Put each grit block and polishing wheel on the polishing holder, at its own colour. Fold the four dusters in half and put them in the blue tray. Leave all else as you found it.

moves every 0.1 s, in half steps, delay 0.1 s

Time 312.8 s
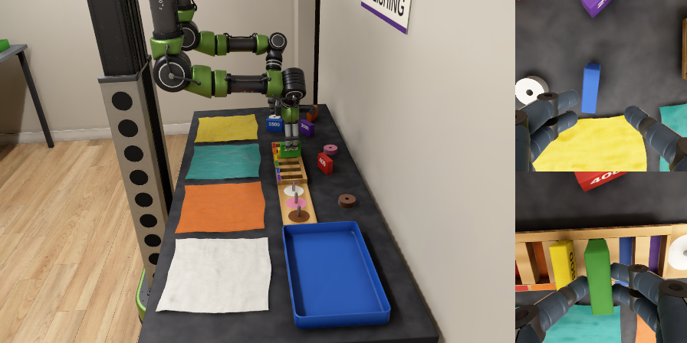C530 R519658569500600500506500400017t500482645i512516646m488515646e437583540 L508655648501600500476500403045t500532645i512470647m488470646e429583649

R496514502500502498500 L497500512
R498504500
hold
R498498500500500500500
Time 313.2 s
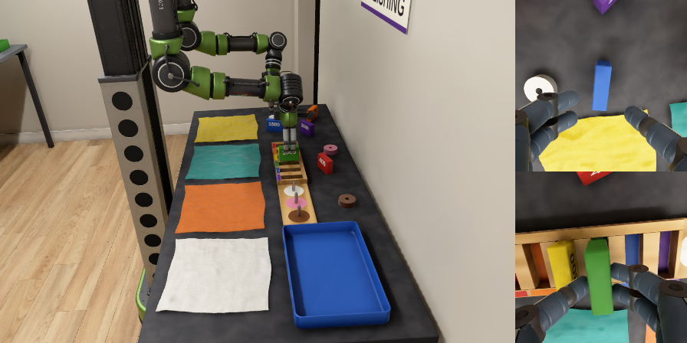C530 R518661569500600500505500400017t500482645i512516646m488515646e436583539 L508655650500600501475501403045t500532645i512470647m488470646e429583649

hold
R498500500
R498504498498500502500
R498508498496500502500
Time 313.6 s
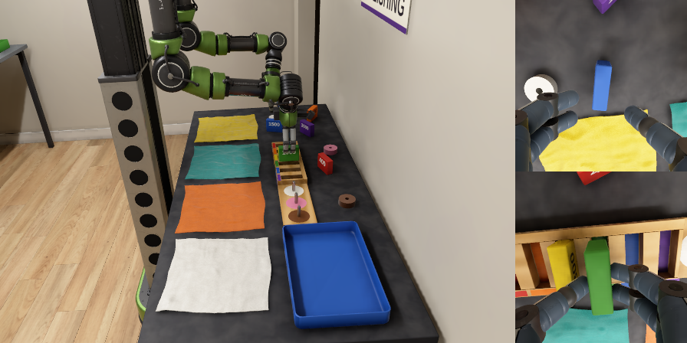C530 R518661569500600500505500400017t500482645i512516646m488515646e437583539 L508655650500600501475501403045t500532645i512470647m488470646e429583649

R498510498
R498512500
R498512500
R498512500
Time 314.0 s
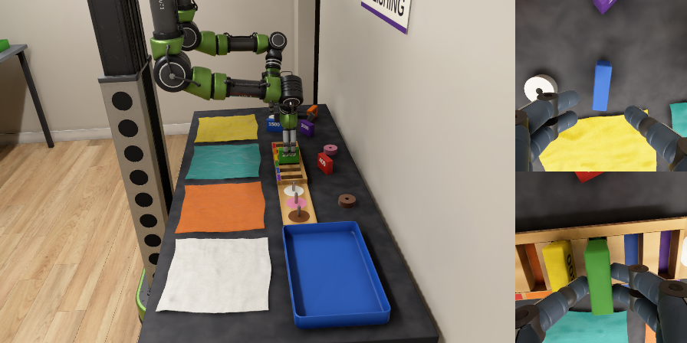C530 R518663569499600498505498400017t500482645i512516646m488515646e438583540 L508655650500600501475501403045t500532645i512470647m488470646e429583649

R496512500
R498510500
R498510500
R498512500
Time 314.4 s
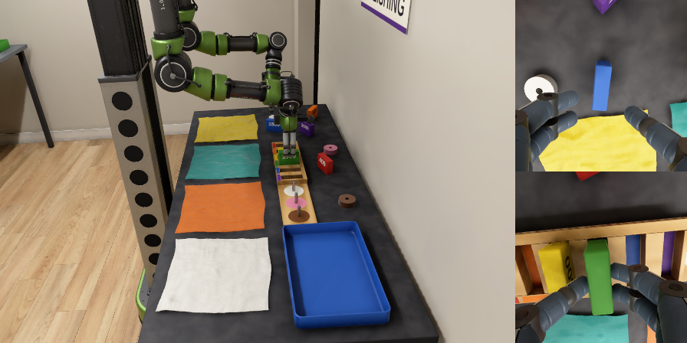C530 R518665569499600498505498400017t500482645i512516646m488515646e438583540 L508655650500600501475501403045t500532645i512470647m488470646e429583649

R498512500
R498512500
R498510500
R498508500
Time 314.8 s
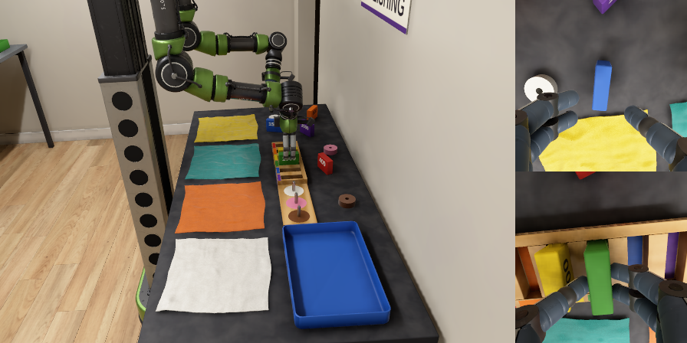C530 R518668569499600498505498400017t500482645i512516646m488515646e439583540 L508655650500600501475501403045t500532645i512470647m488470646e429583649

hold
R498502500
hold
hold
hold
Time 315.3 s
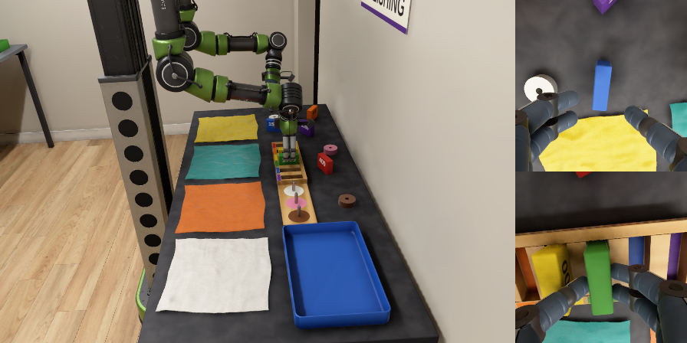C530 R518668569499600498505498400017t500482645i512516646m488515646e439583540 L508655650500600501475501403045t500532645i512470647m488470646e429583649

Rt500506498i500494498m500495498
Rt500499500i500499500m500499500
Rt500499500i500502500m500501500
Rt500498500i500503500m500503500
Rt500498500
hold
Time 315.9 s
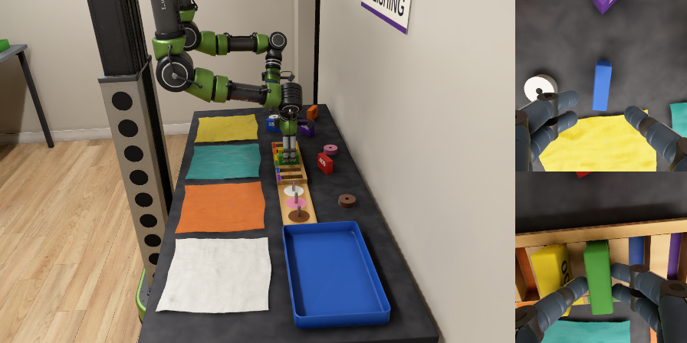C530 R518668569499600498505498400021t500479645i512518647m488518646e439583540 L508655650500600501475501403045t500532645i512470647m488470646e429583649

Ri500501500
hold
R498488498 L498500500
R498468498 L498504500
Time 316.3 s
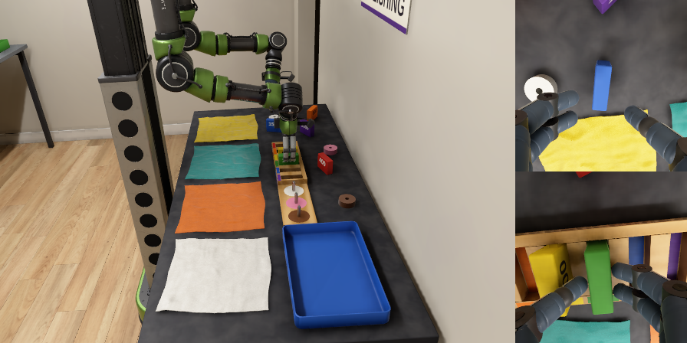C530 R518668569499600498505498400024t500478645i512519647m488519646e439583540 L508655650500600501475501403045t500532645i512470647m488470646e429583649

R502450498500506500500i500502500m500501500 L500508500
R510436499500516500500t500501500m500502500 L500512500
R520440499500526500500t500493500i500509500m500510500 L500514500
R528454498502534498500t500491500i500510500m500511500 L498516500
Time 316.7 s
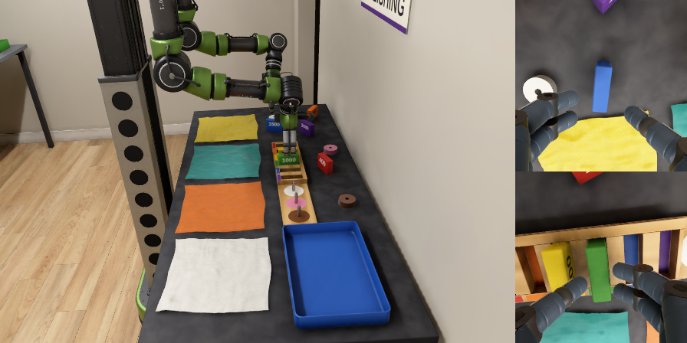C530 R519660569499600498500498400025t500478645i512520647m488520646e437583539 L508657650500600501475501403045t500532645i512470647m488470646e430583649

R534472498502540498500t500491500i500509500 L498516500
R536484497500544498500 L500516500498500500500
R536490497500544500500 L500516500
R534494496500544500500 L500518500
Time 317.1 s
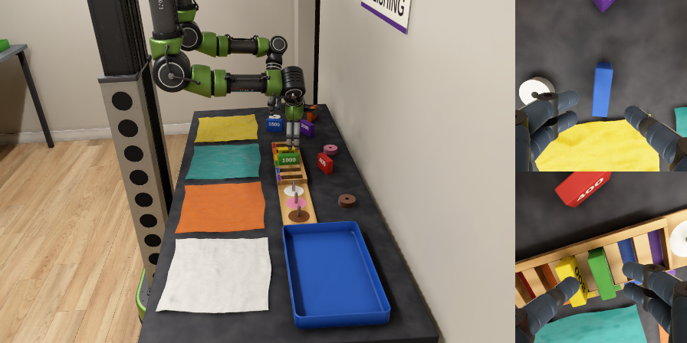C530 R525656568499600499477499403044t500469645i512530647m488530646e438583540 L508660650500600500475500403045t500532645i512470647m488470646e431583649

R534496496500544498500 L498516500
R534498496500544498500 L498516500
R534498496500544498500 L498516498
R536498497502544498500 L500516498
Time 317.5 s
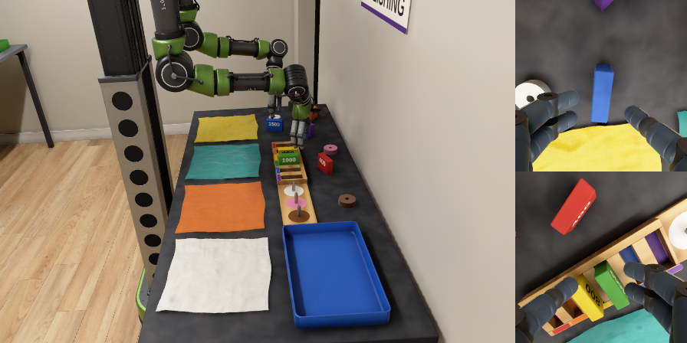C530 R531655568499600499453499412045t500468645i512530647m488530646e439583540 L508663650500600500475500403045t500532645i512470647m488470646e432583650

R536498499502544498500 L500516500
R536500499500544498500 L498516500
R534500496500542498500 L498516500
R534500496500542498500 L498516500
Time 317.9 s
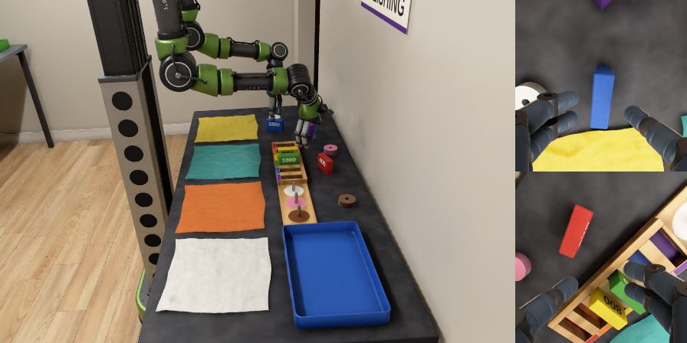C530 R537655568500600500435500424045t500468645i512530647m488530646e441583540 L509665650500600500475500403045t500532645i512470647m488470646e432583650

R536500497500544498500 L498516500
R536500499500544500500 L498516500
R532500498500542500500 L498516500
R530500498500538498500 L498514500
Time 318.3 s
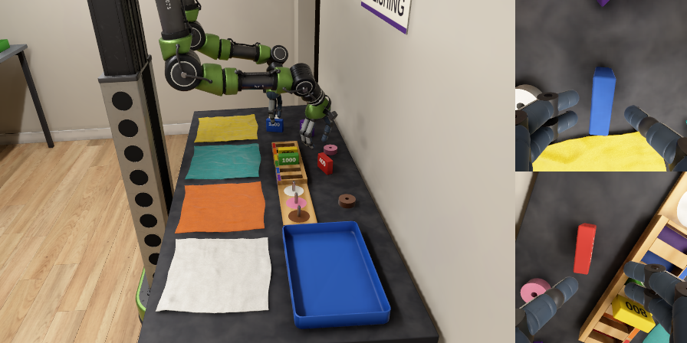C530 R543655567500600500418500443045t500468645i512530647m488530646e445583541 L508668650500600500475500403045t500532645i512470647m488470646e433583650

R524500498500530498500 L498512500
R518500497500524498500 L498508500
R512498499500516500500 L498504500
hold
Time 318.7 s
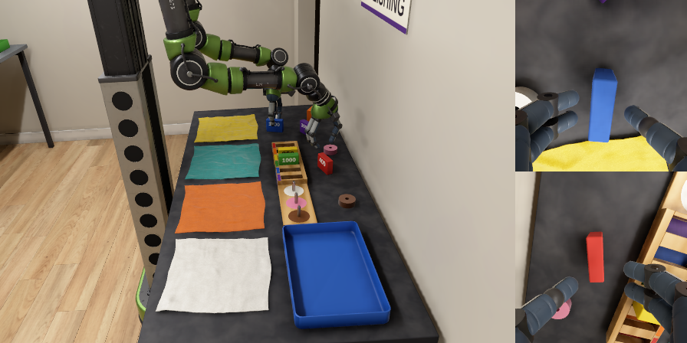C530 R548656567500600500408501461045t500468645i512530647m488530646e449583542 L509671650500600500475500403045t500532645i512470647m488470646e434583650

hold
hold
hold
R500516498t500502500i500498500m500498500 Lt500496500i500505500m500505500
R502532498t500506499i500495499m500495499
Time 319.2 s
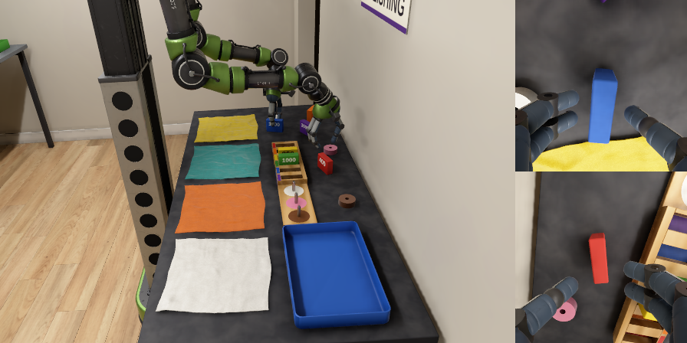C530 R548656567500600500407500463045t500468645i512530647m488530646e449583542 L508671650500600500475500403045t500532645i512470647m488470646e434583650

R504546498t500503500i500498500m500498500 Lt500496500i500505500
R504550498498500500500t500500501m500500501 Lt500496500i500505500m500505500
R502550498t500498501m500502501 Lt500496500i500505500m500505500
R502548498i500501500m500501500 Lt500496500i500505500
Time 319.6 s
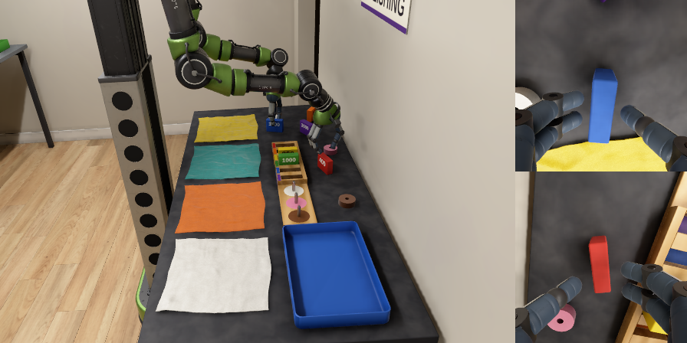C530 R549663566500600500407500463040t500471646i512528647m488528647e452582543 L508671650500600500475500403034t500527645i512476647m488475646e434583650

R498542500 Lt500496500i500505500m500505500
R498534500 Lt500496500i500505500m500505500
R498520500 Lt500496500i500505500
Lt500496500i500505500m500505500
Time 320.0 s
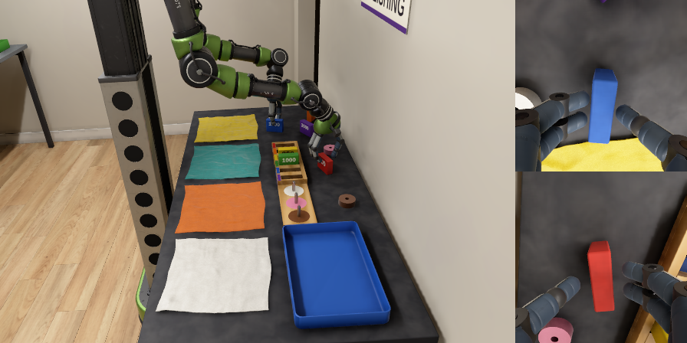C530 R549670566500600499407500463041t500470646i512529647m488529646e454582543 L508671650500600500475500403025t500523645i512481647m488480646e434583650

Lt500496500i500505500m500505500
Lt500501500i500501500
Lt500498499i500502499m500501499
Lt500493497i500506497m500504498
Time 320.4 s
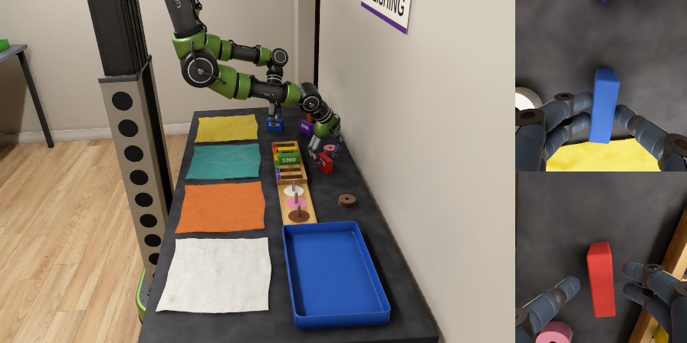C530 R550671566500600499407500463041t500470646i512529646m488529646e455582543 L508671650500600500475500403020t500521646i512484647m488484647e434583650

Rt500506500i500495500m500495500 Lt500487496i500509497m500507497
Lt500487496i500509497m500509497
Rt500506500 Lt500488496i500509497
Rt500506500i500495500m500495500 Li500510496
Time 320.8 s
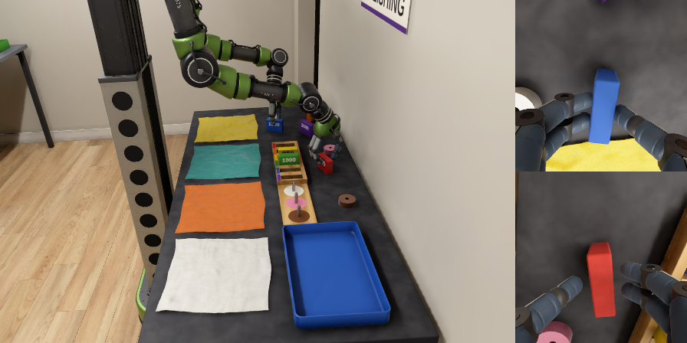C530 R550671566500600499407500463033t500475646i512525646m488525646e455582543 L508671650500600500475500403017t500519645i512485647m488484646e434583650

Rt500506500i500495500m500495500
Rt500506500i500495500
Rt500506500i500495500m500495500
Rt500506500i500495500m500495500
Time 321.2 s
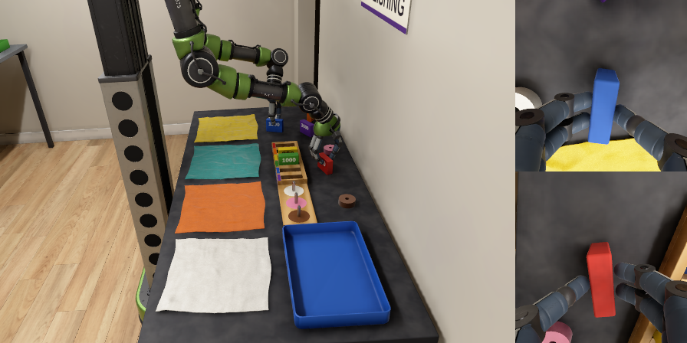C530 R550671566500600499407500463021t500482646i512520646m488520646e455582543 L508671650500600500475500403017t500519645i512485646m488484646e434583650

Rt500501499i500498500
Rt500504498i500498499m500498499
Rt500509496i500494498m500495498
Rt500514494i500491496m500492496
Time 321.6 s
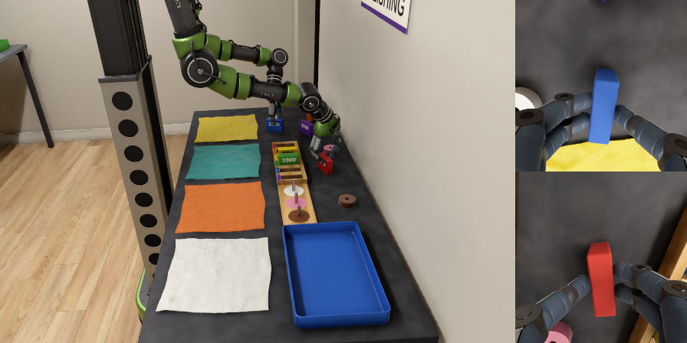C530 R549671566500600499407500463019t500483646i512519647m488519647e455582543 L508671650500600500475500403017t500519645i512485646m488484646e434583650

Ri500490497m500491497
hold
Ri500490497m500490497
hold
